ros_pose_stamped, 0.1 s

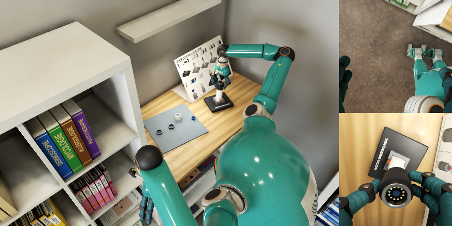R 355 -514 154, -1 0 -100, 96 -27 -1, 37, tips 0 -27 145, 12 26 147, -12 27 147. L 265 339 345, 1 -1 -100, 0 -100 1, 126, tips 0 75 145, 12 -74 147, -12 -74 147. Base. Camera 11 621 1120, 38 -59 -71, -88 -48 -6
right_pose: {position: {x: 0.3555, y: -0.5136, z: 0.1537}, orientation: {x: -0.795, y: -0.606, z: 0.005, w: 0.003}}
right_gripper: {position: 0.0369}
right_thumb: {thumb_x: 0.0000, thumb_y: -0.0274, thumb_z: 0.1450}
right_index: {index_x: 0.0115, index_y: 0.0263, index_z: 0.1467}
right_middle: {middle_x: -0.0115, middle_y: 0.0269, middle_z: 0.1471}
left_pose: {position: {x: 0.2652, y: 0.3391, z: 0.3451}, orientation: {x: 1.000, y: 0.000, z: 0.003, w: 0.003}}
left_gripper: {position: 0.1261}
left_thumb: {thumb_x: 0.0000, thumb_y: 0.0751, thumb_z: 0.1454}
left_index: {index_x: 0.0115, index_y: -0.0741, index_z: 0.1465}
left_middle: {middle_x: -0.0115, middle_y: -0.0741, middle_z: 0.1465}
base: {forward: 0.0000, left: 0.0000, turn_left: 0.000}

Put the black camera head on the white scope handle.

right_pose: {position: {x: 0.3555, y: -0.5135, z: 0.1527}, orientation: {x: -0.882, y: -0.470, z: 0.004, w: 0.004}}
right_gripper: {position: 0.0218}
right_thumb: {thumb_x: 0.0000, thumb_y: -0.0240, thumb_z: 0.1446}
right_index: {index_x: 0.0115, index_y: 0.0242, index_z: 0.1463}
right_middle: {middle_x: -0.0115, middle_y: 0.0244, middle_z: 0.1466}
left_pose: {position: {x: 0.2652, y: 0.3390, z: 0.3451}, orientation: {x: 1.000, y: 0.000, z: 0.003, w: 0.003}}
base: {forward: -0.0002, left: -0.0001, turn_left: 0.000}
